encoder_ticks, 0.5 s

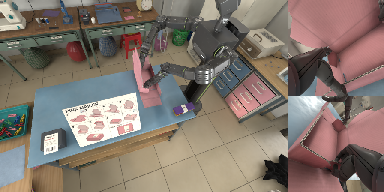R joints 78 43 -97 90 76 -33 -16, 591 -123 860, 26 -7 -96, 44 90 5, 0, tips 12 30 90, 16 41 90, 5 38 52, -9 36 47, -18 35 43. L joints 102 27 -127 107 45 -60 106, 548 92 880, 5 0 -100, -100 -8 -5, 81, tips 13 31 89, 17 -111 89, 4 -111 91, -11 -111 88, -26 -105 69. Torso joints 705. Base. Camera 870 713 1777, -21 -50 -84, -95 30 6
2934,2533,943,3077,2910,1677,1861,0,12,30,90,16,41,90,5,38,52,-9,36,47,-18,35,43,3209,2355,608,3264,2559,1370,3259,81,13,31,89,17,-111,89,4,-111,91,-11,-111,88,-26,-105,69,705,0,0,2048

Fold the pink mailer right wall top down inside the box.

2927,2529,940,3066,2915,1682,1854,0,18,51,75,21,23,74,5,38,53,-9,35,47,-18,35,43,3207,2348,608,3252,2570,1372,3248,81,13,31,89,17,-111,89,3,-111,90,-10,-111,87,-26,-105,69,705,0,0,2048
